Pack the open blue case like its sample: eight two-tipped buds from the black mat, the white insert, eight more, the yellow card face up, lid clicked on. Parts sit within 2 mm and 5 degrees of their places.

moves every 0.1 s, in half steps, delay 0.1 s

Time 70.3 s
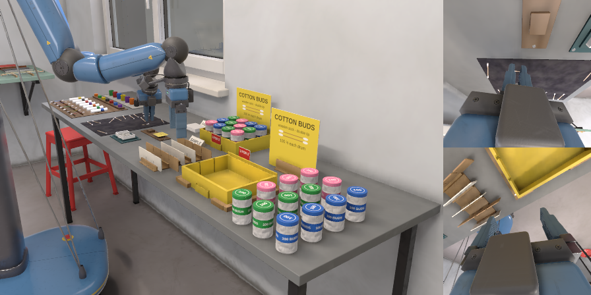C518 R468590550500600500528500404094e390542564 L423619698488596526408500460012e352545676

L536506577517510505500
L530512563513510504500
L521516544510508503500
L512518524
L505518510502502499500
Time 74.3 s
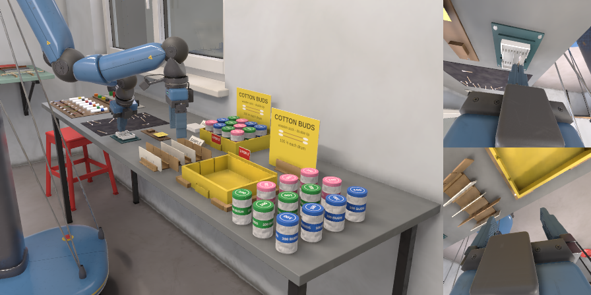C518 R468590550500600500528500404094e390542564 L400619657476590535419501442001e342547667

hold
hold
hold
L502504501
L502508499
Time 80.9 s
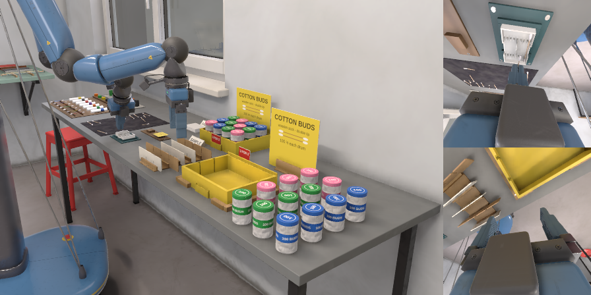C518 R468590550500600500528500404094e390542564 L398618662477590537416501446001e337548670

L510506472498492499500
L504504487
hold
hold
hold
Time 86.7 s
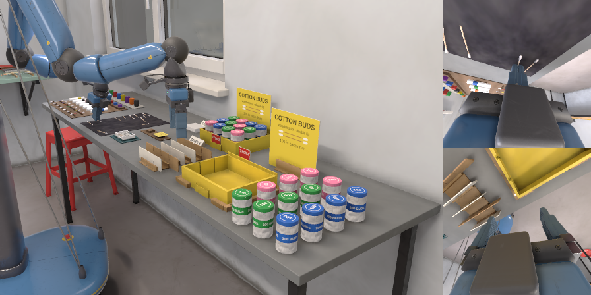C518 R468590550500600500528500404094e390542564 L359622714468591528435501424001e308546665

L551484432499508502500
L560492424500510500500
L561500420498510499500
L564502417498508499500
L564500417498508499500
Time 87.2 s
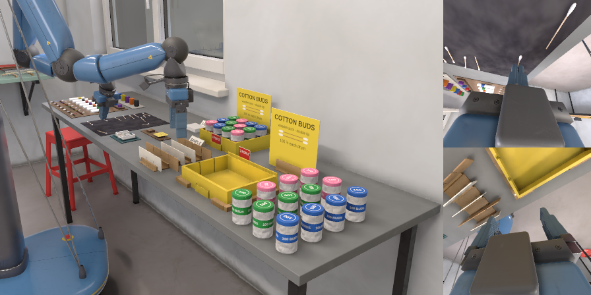C518 R468590550500600500528500404094e390542564 L373618695470590531429501430001e312548673

L564500417498510499500
L562502416498510499500
L564502417498508499500
L563502418498508499500
L555504426500508500500
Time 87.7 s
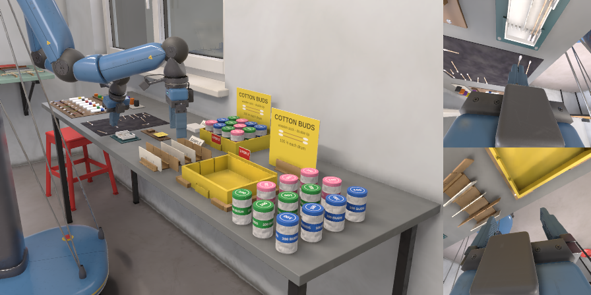C518 R468590550500600500528500404094e390542564 L390618672473590533423501436001e330549673

L545506440498508499500
L531506459
L519506476498502499500
L509504490
hold
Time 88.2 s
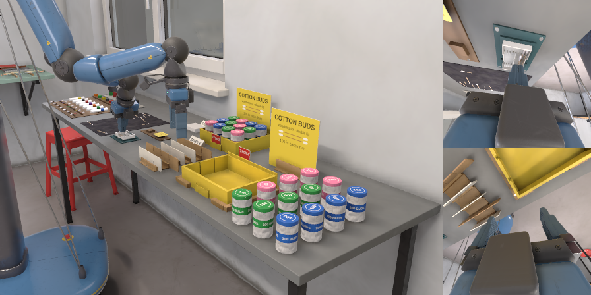C518 R468590550500600500528500404094e390542564 L401620658475591534419500441001e344547667

hold
L498504501
L498508501
L500508500
L500504500
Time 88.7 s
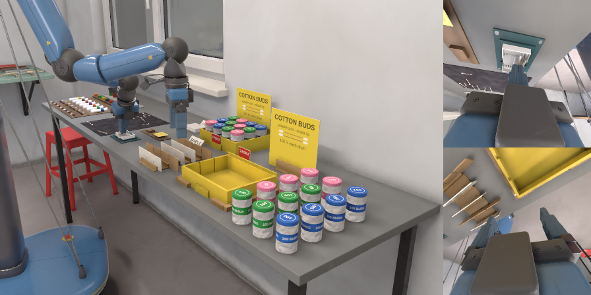C518 R468590550500600500528500404094e390542564 L401621658475591534419500441001e344547667

L500502500
hold
hold
L500500500500500500512
hold
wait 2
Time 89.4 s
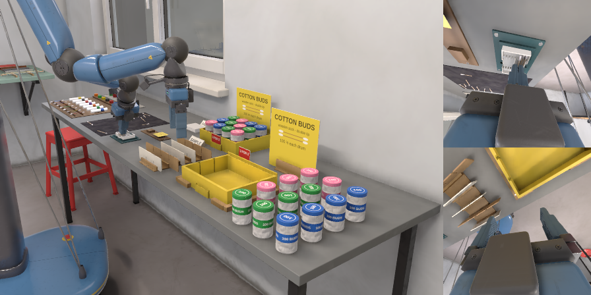C518 R468590550500600500528500404094e390542564 L401621658475591534419500441001e344547667

hold
hold
hold
hold
L500490500
L498482501
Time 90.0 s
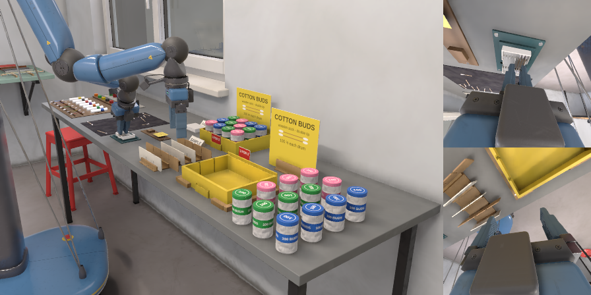C518 R468590550500600500528500404094e390542564 L401621658475591534419500441012e344547667

L487486515
L473492530
L455496547
L440498564
L433498572
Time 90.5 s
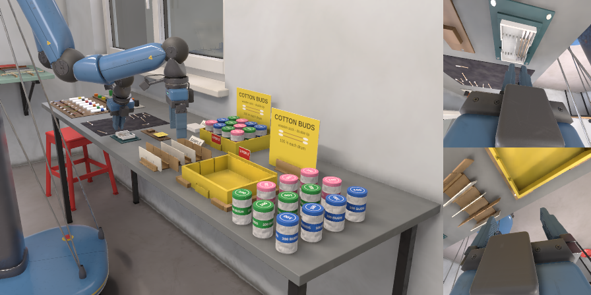C518 R468590550500600500528500404094e390542564 L394618666475591534419500441012e336548670

L430498575
L430500577502502501500
L430500575
L430500575
L430500577
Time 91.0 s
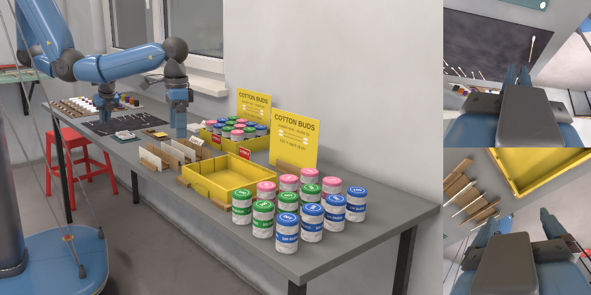C518 R468590550500600500528500404094e390542564 L375618687475591534419500441012e313548676

L430500577
L430502575
L437510567
L449516554
L466520538
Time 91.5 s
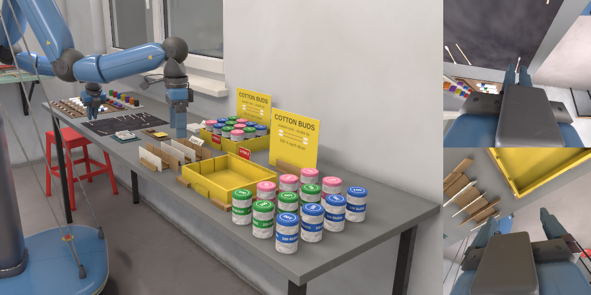C518 R468590550500600500528500404094e390542564 L356620707476591534419500441012e298544666

L483520524
L492520512
L497518503
L500512500
L502506501
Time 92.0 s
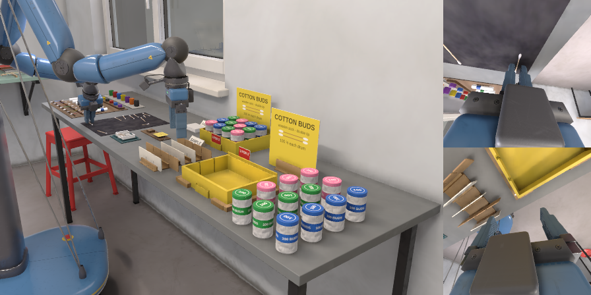C518 R468590550500600500528500404094e390542564 L352625711475591534419500442012e298543661

hold
hold
L500500500
hold
L500500500500500500487
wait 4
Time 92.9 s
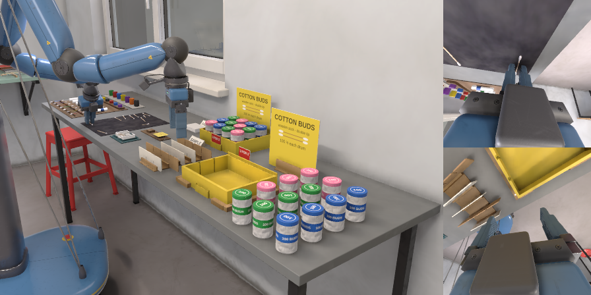C518 R468590550500600500528500404094e390542564 L352625711475591535419500442006e299543661

hold
hold
hold
L500492500
L501482496
L513472485
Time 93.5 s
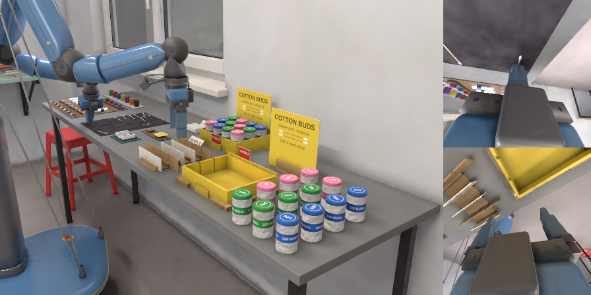C518 R468590550500600500528500404094e390542564 L353624711476591535419500442001e298543661

L527466472
L544474455
L560486438
L569494428
L572498425
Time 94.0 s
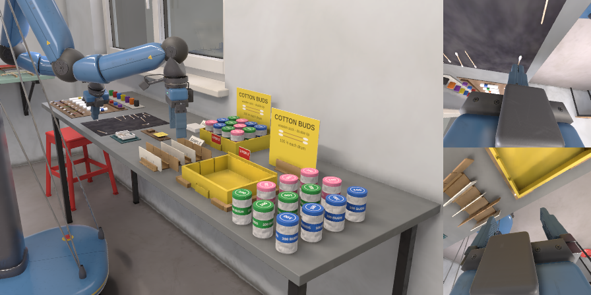C518 R468590550500600500528500404094e390542564 L364618699476590535419501442001e300544670

L572500425
L572500423
L572500423
L574500424
L574502424
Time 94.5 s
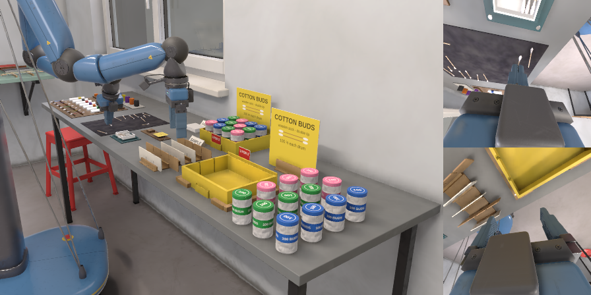C518 R468590550500600500528500404094e390542564 L384618678475590535419501442001e319548675

L572502425498498499500
L563504435
L551506446
L536506463
L521506477
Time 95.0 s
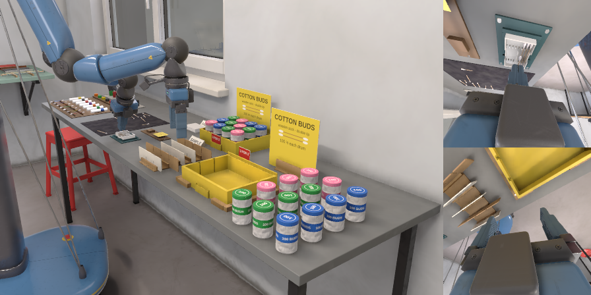C518 R468590550500600500528500404094e390542564 L401619660475590535419500441001e341548668

hold
L501500498
hold
hold
L499504502
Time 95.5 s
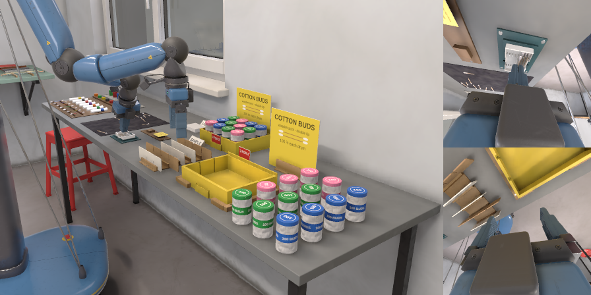C518 R468590550500600500528500404094e390542564 L402619658475591534419500441001e345547667

L499508502
L500508500
L500506500
hold
hold
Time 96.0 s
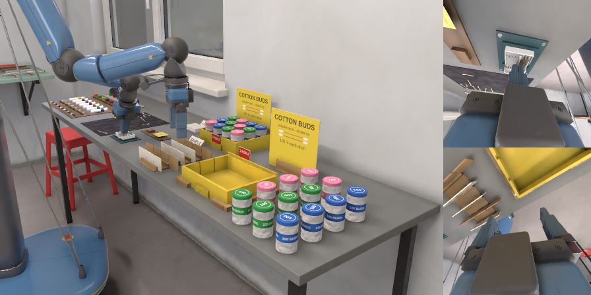C518 R468590550500600500528500404094e390542564 L402621658475591534419500441001e345547667

L500500500
hold
L500500500500500500512
hold
hold
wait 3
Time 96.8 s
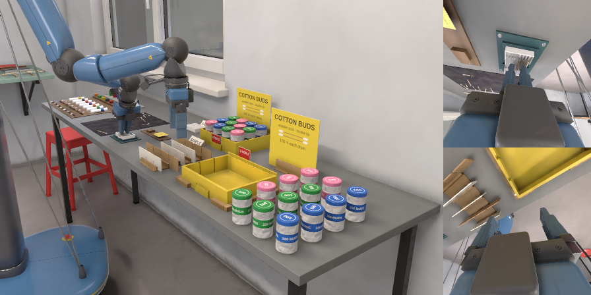C518 R468590550500600500528500404094e390542564 L402621658475591534419500441012e345547667

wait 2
L500490500
L499482502
L497486518
L495492538500502500500
L492496562
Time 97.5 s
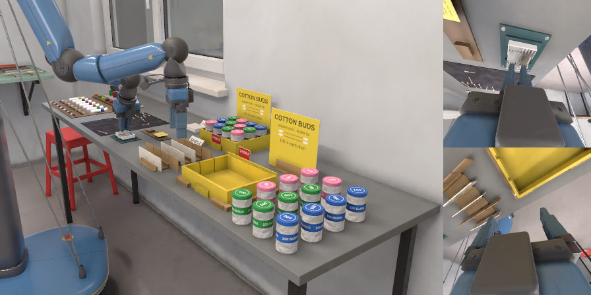C518 R468590550500600500528500404094e390542564 L402619661475591534419500441012e344547667

L491498581500504500500
L488498590
L489498595500504500500
L488500599502504501500
L488500599502504501500
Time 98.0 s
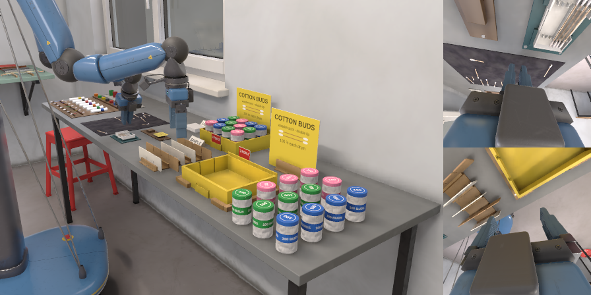C518 R468590550500600500528500404094e390542564 L400618685476591534417500444012e336548672

L490500597502504501500
L488500599502504501500
L488498599502504499500
L490498599502504499500
L490500599500504500500
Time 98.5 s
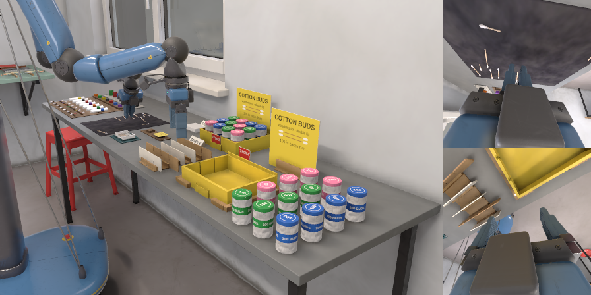C518 R468590550500600500528500404094e390542564 L396618712477591536416500446012e333549675

L489502595500504500500
L490510585502504501500
L494516571
L496518551502502499500
L498518529
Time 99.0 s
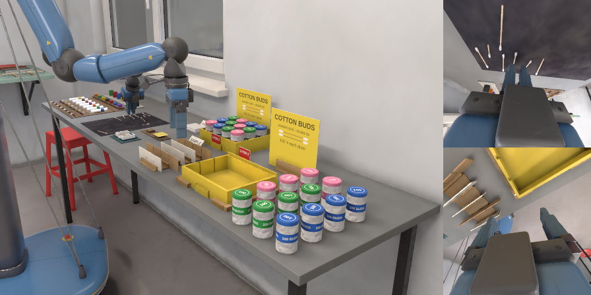C518 R468590550500600500528500404094e390542564 L394621735478591536414500449012e337548678

L500518513500502500500
L501516502
L500512500
L500506500
hold
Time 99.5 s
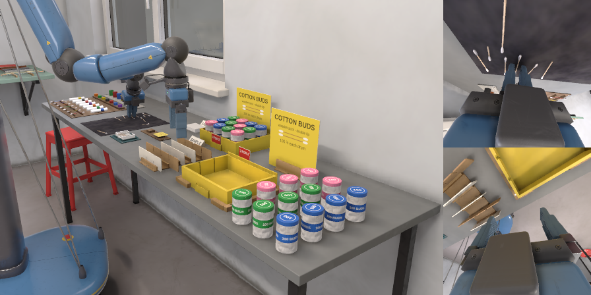C518 R468590550500600500528500404094e390542564 L394625737478591536414500450012e339548680

hold
L500500500500500500487
hold
hold
hold
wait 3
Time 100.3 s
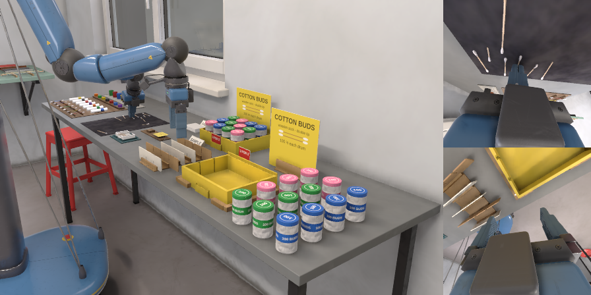C518 R468590550500600500528500404094e390542564 L394625737479591536414500450001e339548680

hold
L500492500
L501482496
L501472482
L502468463500498500500
L507474440
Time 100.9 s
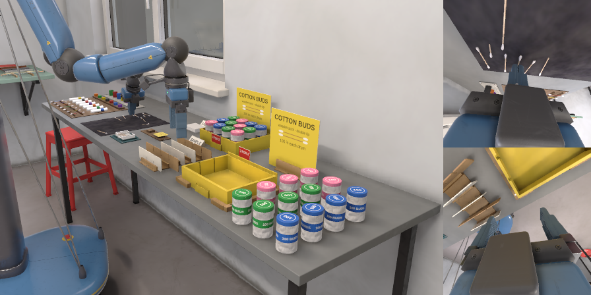C518 R468590550500600500528500404094e390542564 L394621735479591536414500450001e338548679

L511484420500496500500
L512492410500496500500
L513498406500496500500
L512500403500496500500
L512500403500496500500
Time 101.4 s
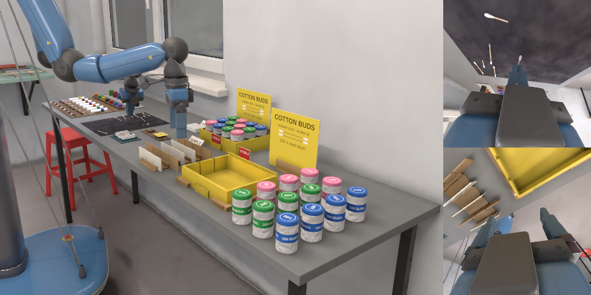C518 R468590550500600500528500404094e390542564 L397618711478590536415500447001e334549675

L512502401498496499500
L512502401498496501500
L512500403498496501500
L513500404498496499500
L514502402500496500500
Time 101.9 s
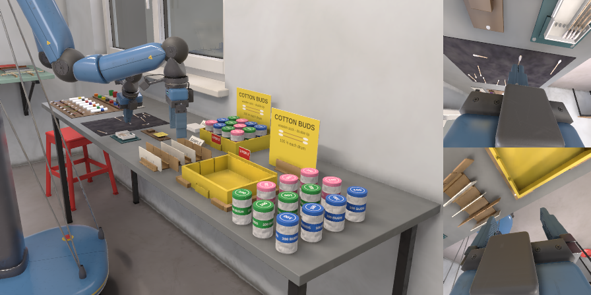C518 R468590550500600500528500404094e390542564 L400618684476590536417500444001e336548673

L513504404500496500500
L513504414498496499500
L508506429
L506508452498498501500
L504506472
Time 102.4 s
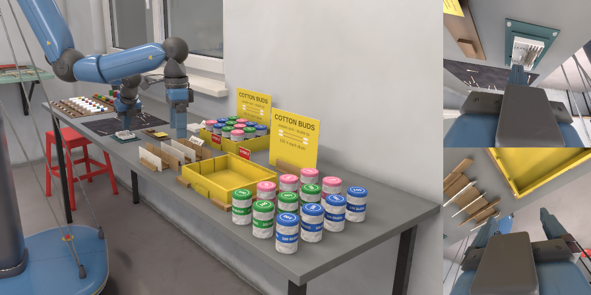C518 R468590550500600500528500404094e390542564 L403619662475590535419500442001e344547668

L501504488
hold
hold
L500504500
L500508500501498498500
L500508500
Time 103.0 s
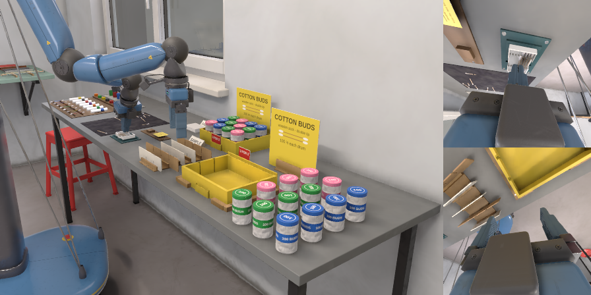C518 R468590550500600500528500404094e390542564 L403620659475591534419500441001e346547667

L500506500500500500500
hold
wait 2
L500500500500500500512
hold
hold
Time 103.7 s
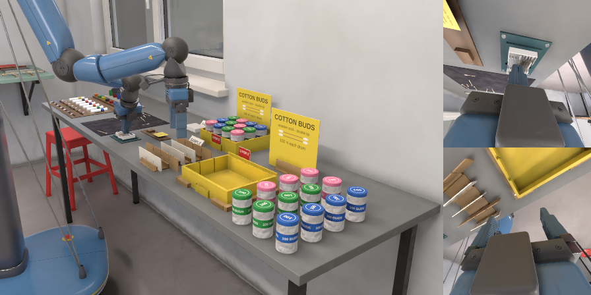C518 R468590550500600500528500404094e390542564 L404621659475591534419500441001e346547666

hold
hold
hold
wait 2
L498490499
L497482503
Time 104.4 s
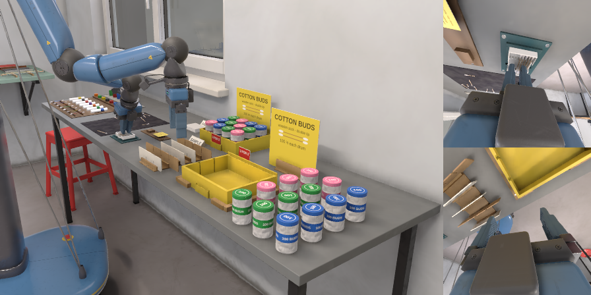C518 R468590550500600500528500404094e390542564 L404621659475591534419500441012e346547666

L495486517500502500500
L492492535500504500500
L485496560500504500500
L481498580500506500500
L477500591500508500500
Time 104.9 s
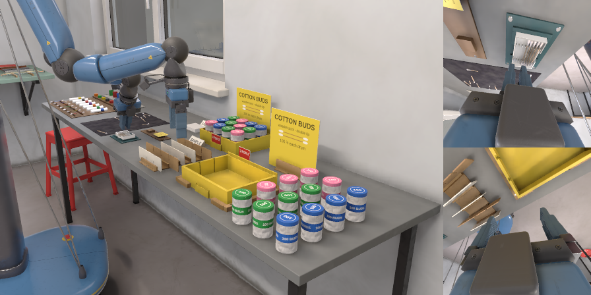C518 R468590550500600500528500404094e390542564 L402618667476591535418500443012e341548670

L476500595500508500500
L476498595502508501500
L476498595502508501500
L476500595502508501500
L476500597502510499500
